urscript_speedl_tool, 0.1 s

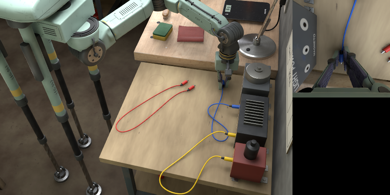R 242 950 929, 0 100 0, -100 0 10, 11. Base. Camera 968, -6 74 68, 100 8 0

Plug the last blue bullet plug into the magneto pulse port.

speedl(in_tool([0.000, 0.000, -0.030, 0.00, 0.00, 0.00]), a=5)
rq_move(255)
set_base([0.000, 0.000, 0.00])
